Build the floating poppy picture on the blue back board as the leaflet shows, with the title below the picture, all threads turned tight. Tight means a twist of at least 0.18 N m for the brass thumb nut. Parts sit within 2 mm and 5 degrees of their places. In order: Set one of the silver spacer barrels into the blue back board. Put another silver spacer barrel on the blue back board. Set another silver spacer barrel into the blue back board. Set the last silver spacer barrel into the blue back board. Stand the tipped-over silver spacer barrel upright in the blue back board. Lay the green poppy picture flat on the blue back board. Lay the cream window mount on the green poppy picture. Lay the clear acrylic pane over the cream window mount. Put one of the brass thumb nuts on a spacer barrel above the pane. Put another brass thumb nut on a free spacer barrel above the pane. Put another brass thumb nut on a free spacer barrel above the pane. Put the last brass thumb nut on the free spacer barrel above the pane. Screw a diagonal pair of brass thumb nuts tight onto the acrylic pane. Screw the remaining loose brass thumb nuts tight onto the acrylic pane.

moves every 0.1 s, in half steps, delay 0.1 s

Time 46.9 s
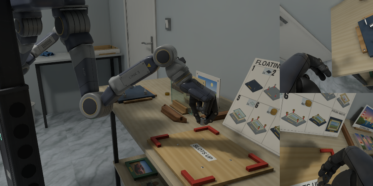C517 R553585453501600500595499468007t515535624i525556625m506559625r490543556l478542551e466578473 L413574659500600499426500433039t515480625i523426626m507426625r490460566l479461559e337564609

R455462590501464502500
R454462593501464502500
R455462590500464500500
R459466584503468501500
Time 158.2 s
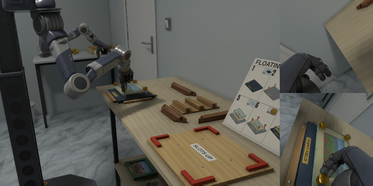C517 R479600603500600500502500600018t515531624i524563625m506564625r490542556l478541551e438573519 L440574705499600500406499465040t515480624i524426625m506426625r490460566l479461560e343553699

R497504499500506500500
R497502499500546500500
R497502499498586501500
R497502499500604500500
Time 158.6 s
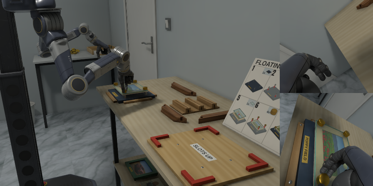C517 R479601603500600500516500599018t515530624i524563625m506563625r490542556l478541551e433575520 L441575705499600500406499465040t515480624i524426625m506426625r490460566l479461560e343553699

R498500501499606498500
R500500500499598498500
R499500498498590501500t503518495r500501499l500501499
R497502497498586501500
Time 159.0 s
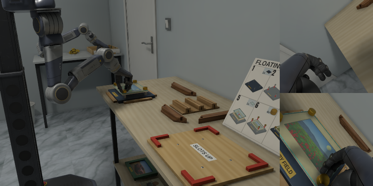C517 R479601604500600500580500560018t514530624i524563625m506563625r490542556l478541551e410584536 L440574705499600500406499465040t515480624i524426625m506426625r490460566l479461560e344553699

R499502496500584500500
R499500498500584500500
R499500498499560498500
R499500498499526498500
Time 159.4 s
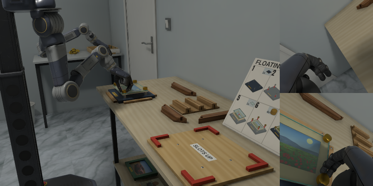C517 R479601604500600500600500501018t515531624i524563625m506564625r490543555l478542551e423582537 L440575705499600500406499465040t515480624i524426625m506426625r490460566l479461560e344553699

hold
R499500498
Rt503516495i499493498m499491497 L499498496502498499500t500499500i500501500m500501500
R499498498t501507498i500497499m500496499 L499498498500468500500t501496500i500502500
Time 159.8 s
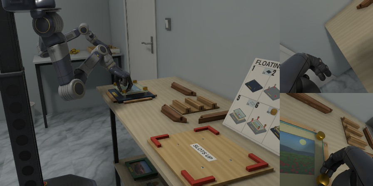C517 R479601604500600500599500490018t515530624i524563625m506564625r490543555l478542551e427582539 L440575705499600500406499465040t515480624i524426625m506426625r490460566l479461560e343553699

R499494498t500499500i500501500m500501500 L499496498500424500500t500499500i500501500
R499486498t500498500i500502500m501502500 L501494497500398500500e579518515
R499474498500498500500t500497500i500503500m500503500 L501494497502394499500
R499478498500470500500t500496500i500504500m500503500e496500484 L513500484502416499500
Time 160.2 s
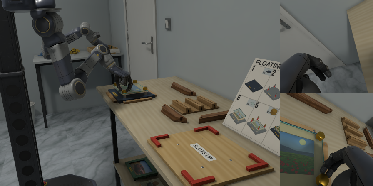C517 R479600604500600500599500490022t515528624i524565625m506565625r490543555l478542551e428581539 L440574705499600499433499426037t515479624i524427625m506427625r490460566l479461560e353556700

R497490497501430502500t500493500i500507500m500507500r500499502l500499501e454510469 L532510466503448501500
R499494496501410502500t500494500r500498506l501498505e435512469 L547518454501466502500e598500503
R499494496502406499500r500499505l500498504e456504474 L554522445500470500500e599454528
R499494498501404497500t500498500r500499507l501498506 L559524443500468500500e610400552
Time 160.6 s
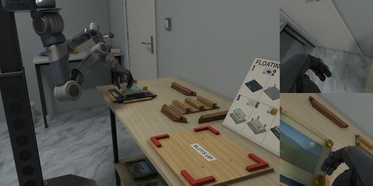C517 R479597604499600500595501532033t515523624i524571625m506571625r490542557l478541552e421582534 L447576699500600500473500404037t515479624i524427625m506427625r490460566l479461560e374558701

R499496498501398497500l500500503 L564526443500464500500e626386537
R499498498500394500500r500499505l500501503 L567526440500460500500e632410498
R500496496501392502500r500500502l500500502 L567524436500460500500e625442467
R500494496501392502500r500500502 L567524436499460498500e615460447
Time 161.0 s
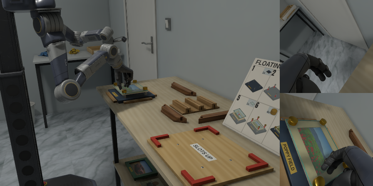C517 R479596604500600500546500589037t515521624i524572625m506573625r490540564l478540557e429577522 L461582686499600500500500400037t515479624i524427625m506427625r490460566l479461560e401537707

R499494498500392500500i500501500 L567528436499462498500e606466436
R498492501500392500500 L566528436499462498500e598464426
R498492501501392502500l501500501e592442540 L566526438499462498500e591464414
R498492501503402501500e578450552 L567526440499462498500e579482403
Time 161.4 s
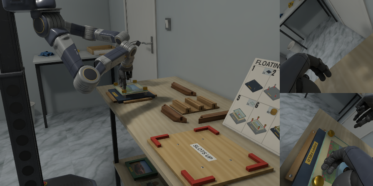C517 R479596603500600499466501594037t515521624i524573625m506573625r490540566l478539559e452563517 L476589672499600500529501404037t515479624i524427625m506427625r490460566l479461560e424529693

R499492503503432501500 L564526443499462498500e565502396
R500498500500460500500 L555530449499466498500
R499524498499474498500 L534540466500472500500
R497548499499480498500 L515546483500478500500
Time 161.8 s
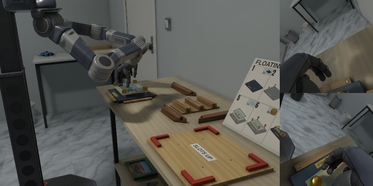C517 R480595604499600500422499563037t515521624i524573625m506573625r490540566l479539560e464555526 L490595659500600500555500416037t515479624i524427625m506427625r490460566l479461560e439528671

R496538501500488500500 L503530497499488498500
hold
hold
hold
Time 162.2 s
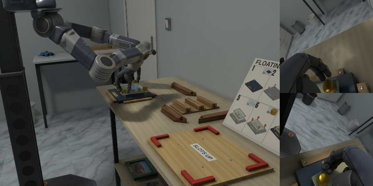C517 R480602603500600500416500555037t515521624i524573625m506573625r490540566l479539560e464556528 L493602656499600500563500423037t515479624i524427625m506427625r490460566l479461560e441531662

hold
hold
Rt500508500i500493500m500492500 Lt500493500i500508500m500508500
R500500500t500512500i500489500m500488500 L496498500t500489500i500512500m500511500
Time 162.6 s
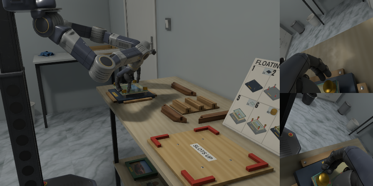C517 R480602603500600500417500555037t515521624i524573625m506573625r490540566l479539560e464556528 L492602657500600500563500422037t515479624i524427625m506427625r490460566l479461560e440531663

R500498500500504500500 L494496500502504499500t500489500m500511500
R498498501500512500500t500504500i500496500 L496498500502512499500t500497500i500501500m500501500
R497498499499530498500t500502499i499499500m500497499 L496498500500528500500t501490497i499503498m500503498r500500498l500500498
R499498498499548498500t501512496i498495498m499493496r500500497l500500498 L497498499500548500500t502481493i498508497m500507496r500500497
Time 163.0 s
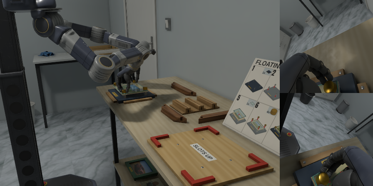C517 R480602604499600500419499559020t515529625i524565625m507564626r490540566l479539560e463557527 L492601657500600500560500420021t515472625i524436626m506436626r490460566l479461560e440531664

R499500498500574500500t503520493i498491497m499489495e446536459 L496500501500574500500t502478492i498511496m500510496l501500497e484486553
R497500499500596500500t503521493i498490497m499488495r500500497l501500497 L496498501500596500500t501479493r500500497l501499497
R495500498499606498500t503521493i498489497m500488495r500500497l501500497 L496498501500606500500i499512497m500510497r500500497e469474576
R496498500500610500500t502520493r500500497 L496498500500608500500t500479493i499511497l500500498
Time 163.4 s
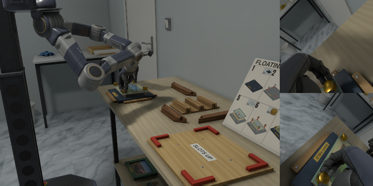C517 R480602603500600500460500592018t515532624i524565625m506564625r490540564l479540558e450565519 L492602656500600500510500401018t516470624i523436625m506437624r490460563l479461557e436529675

R496498500500610500500i499488496r500500497l500500498 L496498500500608500500r500500497l500500498e457466577
R496498501500608500500r500500497l500500498 L496498500500608500500
R496498501500606500500 L496498500498606501500m499510496r500499497l500499498e443464573
R496498501500602500500i498490497r500501497l500501498 L496500500498604501500e446458561
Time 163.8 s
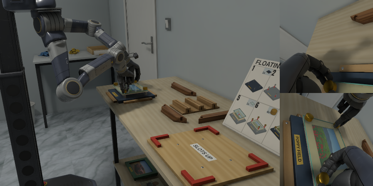C517 R480602603500600500541500591017t515531624i524564625m507563625r490540560l479540555e426578522 L492601656500600501434501425018t516469624i524437625m506437625r490460560l479460554e427522692

R498498501497594499500 L496500500498594501500
R496498500497584499500 L496500500498584501500t499480492r500499498l500499498e462462536
R493500498498576501500t504522492r500501498l500501498e504504511 L496500500498576501500e481450518
R495500498498566501500e568492493 L496500500498566501500
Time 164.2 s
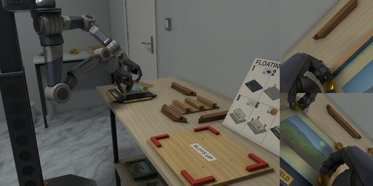C517 R480602603500600500591500541018t513530624i524563625m507563625r490541558l479541553e411584537 L492601656500600501401500488017t517468624i524436625m505436625r490459558l479459552e417513703

R496498500497556499500t505520493i498492498m499490496 L496500500498556501500t499482494i498512496m500512495r499499499
R498496501499536498500r499501499 L498498501499536498500e523446476
R498498501500514500500t504522492i498491497
Rm500490495r499502499
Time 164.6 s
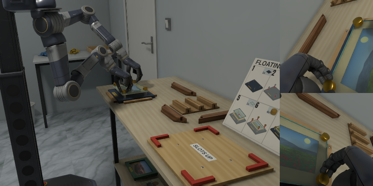C517 R479602603500600501600500502018t514531624i524564625m506563625r490542556l478541551e422582537 L491602656500600500404500529017t515468623i524436625m505436625r490458556l478459551e419500702

hold
Rt504519494i499492497m500491496r500501500 Lt500484495i498510497m500510496r500499500
R497498499498494501500t501508498i499497499m500496499r500499500 L497500499499492503500t500493498i499504499m500504498
R497498499498486501500t500499500i500501500m500501500 L497500499499484503500t500501500i500499500m500499500r500501500
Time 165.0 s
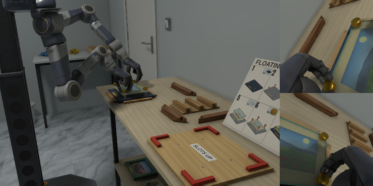C517 R479602603500600501600500501018t514530624i524564625m506563625r490543556l478542551e422582537 L491602656500600500404500529017t515468624i524436625m505435625r490457556l478459551e419500701

R496498500498462501500t500498500i500502500m500502500 L497500497500462500500t500502500i500498500m500498500r500501500
R495500498498434501500t500498500i500503500m500503500e432508501 L499500498500434500500t500503500i500498500m500498500e486578514
R497500499500420500500 L503498501500416500500
R498498501502410499500e482500487 L504498500500408500500e532558471
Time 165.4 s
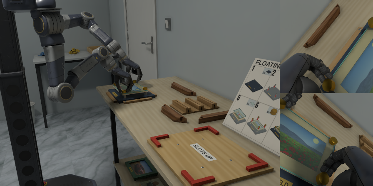C517 R479602603499600499593501536024t515528624i524567625m506566626r490542556l478541551e414583537 L491602656499600500400499495023t515470624i525433626m505431626r490458556l478459551e416510704

R499500498502402499500i500499500 L504498499501402497500m500501500
R500502496500398500500i500498500 L503498497502398499500m500501500e558540439
R502502495500398500500m499499499 L503498497500396500500m500501500
R500500496500394500500i500499500 L503498497500394500500r500500501l500500501e556536423
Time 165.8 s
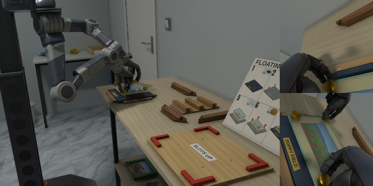C517 R479602603500600499545501589024t515528624i524566625m506567626r490542556l478541551e420581527 L492601656500600500430500429024t515472624i524433625m505432625r490458556l478459551e424521696

R499498498500392500500 L500500500500392500500t501500500
R500496500500392500500 L498498501500390500500e548532413
R501496502501390502500m501500501 L498500501501390502500
R501496502501392502500 L498498501501392502500
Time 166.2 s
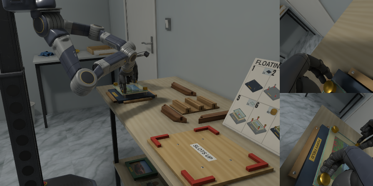C517 R479602603500600499466501594024t515528624i524566625m505566625r490542556l478541551e445568518 L492601656500600500505500400025t515473624i524433625m505433625r490458557l478459552e434529679

R499496503503396501500 L496500501500396500500e530510416
R497496503502428499500m500499500 L496500500500428500500r500500501l500501501
R497496503500470500500 L496498501500472500500t500501500r500502503l500500503
Li499500500m501500500r500501506l501502505
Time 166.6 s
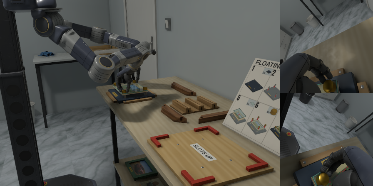C517 R480602603500600500417500556024t515528624i524566625m506566626r490542556l478541551e463557527 L492602656499600500563500422025t515472624i524433625m505433625r490458558l478459552e440531663

Lr500501505l501500503
L498498501r500500504l500500503
Ll500500502
R498500501 Lr500500502
R498502501 L499498503r500500502
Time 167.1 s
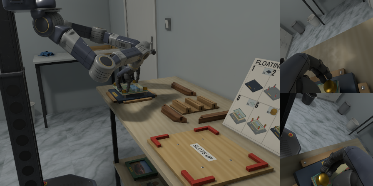C517 R480601603499600500417500555024t515527624i524566625m506566626r490542556l478541551e464556528 L492602656499600500563500422026t515473624i524433625m506433625r490460564l478460557e440531662

Ll501500501
hold
hold
R498500501500504500500t500505500i500496500m500495499r500498510l501498509 L497500499500504500500t500497501i500505500m500505500l500501501
R498500501500512500500 L497500499500512500500
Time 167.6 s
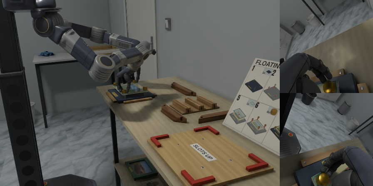C517 R480602603499600500417500556024t515527624i524566625m506566626r490542556l478541551e464556528 L492601657499600500563500422026t515473624i524433625m506433625r490460566l479460559e440531662

R498500501499528498500t501500500i500499500 L496500501500528500500t500496500i500505500m500502500
R497500499499548498500t501508498i499498499m500497499r500500502l500500501 L496500500499548498500t500499499i500501499m500501499
R497500499500574500500t502517495i498494498m500493497r500501498l500500497e443540458 L497500499499574498500t500490497i499505498m500505498r500500499l500500499e483490556
R497500499500596500500t503521493i498492497m500492496r500500497l501500497 L497500499500596500500t501481494i499509497m500509496r500500497l501500497
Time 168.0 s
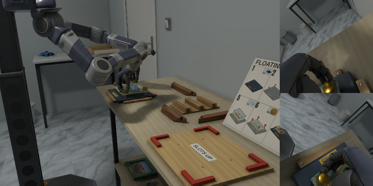C517 R480602604500600499431500572020t514528624i524564625m506563625r490540565l479539559e459560524 L492602657500600500545500411021t516472625i524436626m506435626r490460566l478461560e439532667

R495500498499606498500t503515495i499493498m500493497r500500497 L496498500500606500500t501479493i499510497m499511496e469476576
R494498500499608498500t503516495i499492498m500492497r500500497l501501498 L496498500500608500500t501477492i499510497m499512495r500500497l501499497
R494498500500608500500t503518494i499490497m500491496r500500497l500500498 L496498501500608500500i498510497r500500497l501499497e454470580
R494498502500608500500t503520493i498489497m499490496l500500498 L496498501500608500500e450462577
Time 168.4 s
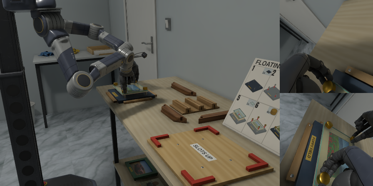C517 R480602603500600499501501600017t514531624i524564625m506563625r490540562l479540556e438572518 L492602656500600500469500405017t516469624i524438625m506436625r490460563l479461557e432527684

R494498502500606500500r500501497l500500498 L496498501500606500500r500500497l500500498
R494496502500604500500t504521493r500501497l500501498 L494498502500602500500r500500497l500500498e442462565
R496496501499592498500i499490497m500491496l500501498 L494498502497590499500
R496498500497578499500 L497498503497578499500r500499498l500499498e464462535
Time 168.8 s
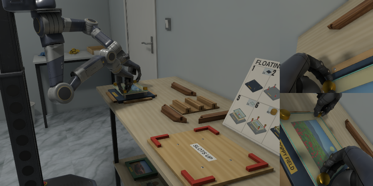C517 R479602603499600501573500568017t514531624i523563625m505562625r490541559l479540553e414583532 L492602656500600501410500456017t517469624i524438625m505436625r490460559l479460554e421519700

R491500499498570501500t504522492i499491497r500501498l500501498 L496500501498570501500
R494500500498564501500e528500494 L498500501500564500500t499480493i498512496r500499498e497446503
R496498500497558499500e583490492 L498498501498558501500
R496496501497542499500 L499498503498542501500r499499499l500499499
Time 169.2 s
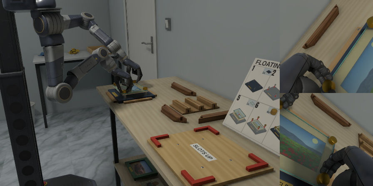C517 R479602603500600501598500520017t514531624i524563625m506562625r490542557l478541551e412583538 L491602656500600501401500511017t517468624i524437625m505436625r490459557l479459552e416509704

L501496502499518498500
R496496501498504501500
R496496501t504518494i499492497m500492497r500501499 Lr500498499
Ri499491497
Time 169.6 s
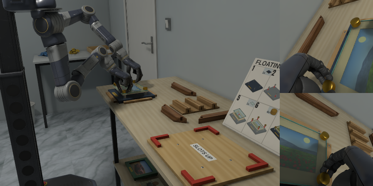C517 R479602603500600500600500500017t514531624i524564625m506562625r490542556l478542551e422582537 L491602656500600500405500530017t516468624i524437625m505435625r490458556l478458551e418501702

Rt503516495i499492498m500493497 Lt499484495i498509497m500510496
R498496501500494500500t501506499i499497500m500497499r500500501 L499498503500492500500t500494498i499504499m500504499r500501500
R498496501500484500500t500499500i500501500m500501500r500499501 L499496503500482500500t500501500i500499500m500499500
R496496500500460500500t500498500i500502500m500502500 L498498501501460502500t500502500i500498500m500498500
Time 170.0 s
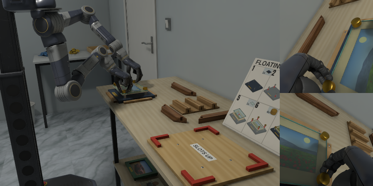C517 R479602603500600500600500502018t514530624i524564625m506562625r490543556l478542551e422582537 L491602656500600500404500528018t516469624i524437625m505435625r490457556l478458551e418502702

R496498500498434501500i500503500m500503500e435508499 L500498500501434502500t500502500i500498500m500498500e494566507
R497498499500422500500t500499500e447504501 L501496502501420497500
R500498500502412499500 L503496501501412497500e530554471
R499500498501404497500i500499499m500500499 L504498499500404500500m500501500
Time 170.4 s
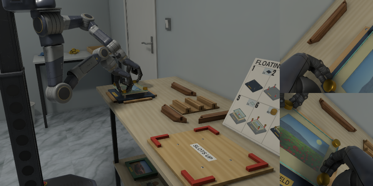C517 R479602603499600500590501543023t514528624i524567625m506566625r490542557l478541551e411584537 L491601657500600500401500486023t515471624i524433626m505432626r490458556l478458551e416514704

R500504496499400498500 L503500497500398500500e558540439
R502502495498396501500t499500499i500499500 L501500497502396499500
R502500495499394503500 L501498497503394501500e556536423
R501498497501392502500e616440473 L500500500501392502500t502498500
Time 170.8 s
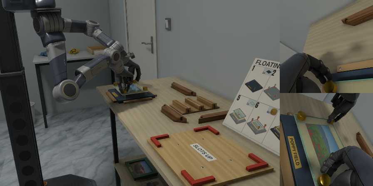C517 R479602603500600499536501593024t514527624i524566625m506566624r490542557l478541551e428577521 L492601657501600500438500422024t515473624i524434626m505433626r490458556l478458551e427524692

R500496500501392502500 L500500500500392500500
R500496504502390499500 L498498501500390500500e540522414
R500496504502392499500 L496498501500392500500t501498499
R499496503501396502500r500500501l500500501 L498498501500398500500
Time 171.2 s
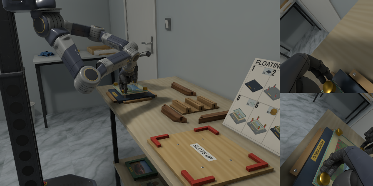C517 R480602603500600499456501590024t514527623i524566625m506566624r490542557l478541551e452564519 L493602657500600500516500401024t516472624i524434626m505433626r490458556l478458551e436530674

R497496503501428502500t501500501r500499502 L496500500500428500500
R496496501502470499500 L494500502500470500500
Rr500500501l500499501 L494498502t499501500
hold
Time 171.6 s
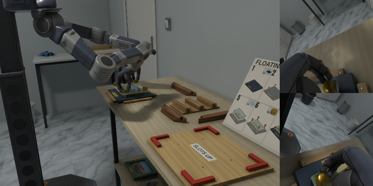C517 R480602604500600500417500555024t514527624i524566625m506566624r490541558l478541552e464556528 L493602656500600500564500423022t516471623i524434626m505433626r490458556l478458551e440532662

Rm500500501r500500501l500500501
Rl501500502
Rt501505500i500496500m501497501r500499508l501498507 L499500503500502500500t499503501i500505500m501505500r500502510l501503509
R498502501500506500500m501495500 L498500501500506500500
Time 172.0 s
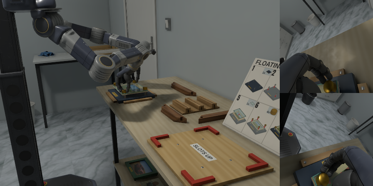C517 R480602604500600500417500555024t514527624i524566625m506566625r490541559l478541553e464556528 L492602656500600500563500423023t516472623i524434626m505433626r490458556l478458551e440532662

R498502501500514500500t501505500i500495500 L497500499500514500500t499501501i500503500m501503500
R497502499500532500500t501507498i499497499m500498499r500500501e482512481 L497500499499532498500t500490498i499503498m500504497r500499501l500500501e496494523
R497502499500554500500t502516495i499494498m499494497r500500497l500501498 L497500499499554498500t502481495i498508497m500508496r500500497l500500498
R497502499500580500500t503523492i498491497m499492496l501500497 L500498500500580500500t502477492i498510496m500510495l501500497
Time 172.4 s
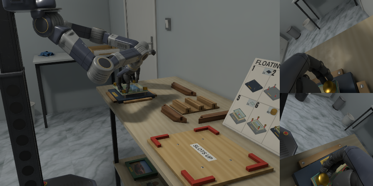C517 R480602604500600500424500566020t514529625i524563626m507563626r490540566l479539559e461558525 L492602657500600500553500415021t515473624i524437626m506436626r490460566l479461559e439532665

R497500499497600499500i498491497r500500497l501501497 L498498501500600500500t502480493r500500497e474484572
R496500500497606499500t504522492i498489496m500491496r500500497l501501497 L498498501500608500500i499511497m500511496r500500497l501499497
R494500500500608500500 L496498501500608500500t502479493m499512495e462468579
R496500500500608500500r500500497l500500498 L496498501500608500500m499511496r500500497l500500498
